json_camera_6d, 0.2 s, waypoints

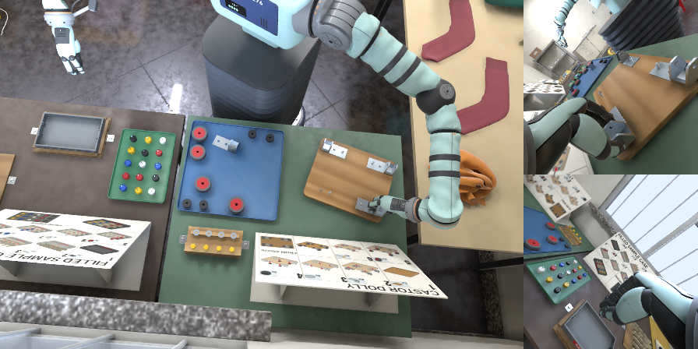R -485 -279 961, -5 48 87, 7 87 -48, 0, tips 12 34 104, 18 42 105, 4 41 105. L 352 101 1064, -6 32 94, 94 35 -6, 23, tips 13 -21 104, 18 -56 105, 3 -57 105. Base. Camera 1065, 6 -32 -94
{"right": {"position": [-0.485, -0.279, 0.961], "rotation": [0.996, -0.035, 0.079, 0.069, 0.875, -0.479], "gripper": 0.000, "thumb": [0.012, 0.034, 0.104], "index": [0.018, 0.042, 0.105], "middle": [0.004, 0.041, 0.105]}, "left": {"position": [0.352, 0.101, 1.064], "rotation": [0.347, -0.880, 0.323, 0.936, 0.347, -0.061], "gripper": 0.023, "thumb": [0.013, -0.021, 0.104], "index": [0.018, -0.056, 0.105], "middle": [0.003, -0.057, 0.105]}, "base": [0.000, 0.000, 0.000]}

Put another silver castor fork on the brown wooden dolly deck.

{"right": {"position": [-0.484, -0.279, 0.961], "rotation": [0.996, -0.036, 0.078, 0.069, 0.874, -0.480], "gripper": 0.000, "thumb": [0.013, 0.038, 0.103], "index": [0.017, 0.039, 0.105], "middle": [0.004, 0.040, 0.105]}, "left": {"position": [0.351, 0.104, 1.069], "rotation": [0.347, -0.880, 0.323, 0.936, 0.346, -0.062], "gripper": 0.008, "thumb": [0.014, -0.036, 0.100], "index": [0.017, -0.047, 0.102], "middle": [0.003, -0.052, 0.103]}, "base": [0.000, 0.000, 0.000]}
